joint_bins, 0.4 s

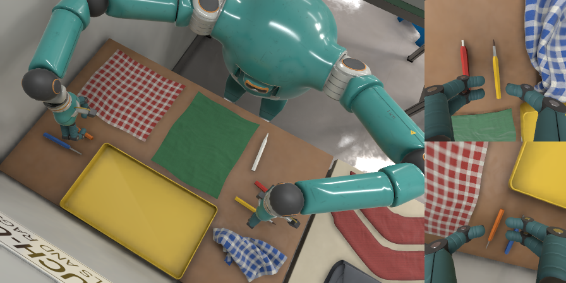R joints 119 86 -76 83 102 -97 4, 565 -393 886, -1 0 -100, 93 36 -1, 31, tips 0 -24 129, 12 24 130, -12 24 130. L joints 144 73 -105 104 -69 79 43, 520 199 865, 1 0 -100, 98 -21 1, 31, tips 0 25 130, 12 -24 130, -12 -24 130. Torso joints 312. Base. Camera 670 58 1669, -31 -10 -95, -48 87 7

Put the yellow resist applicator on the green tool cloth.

115 128 126 113 125 140 163 63 128 128 128 128 128 128 128 128 128 124 121 126 126 126 122 150 62 128 128 128 128 128 128 128 128 128 128 128 128 128
